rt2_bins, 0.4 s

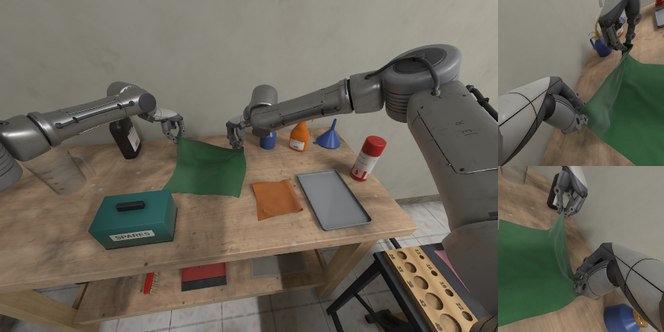R 762 -53 275, 0 0 -100, 80 60 0, 0, tips 18 45 133, 25 60 135, 7 59 134, -11 47 61. L 817 177 285, 0 0 -100, -70 71 0, 0, tips 18 -45 133, 25 -59 135, 7 -57 134, -11 -47 60. Base. Head -8 42. Camera 141 -11 734, 73 -10 -67, -14 -99 0

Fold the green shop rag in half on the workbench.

0 107 136 125 128 128 128 255 128 128 128 128 128 128 128 128 128 128 128 128 107 136 124 128 128 122 255 128 128 128 128 128 128 128 128 128 128 128 128 128 128 128 128 128
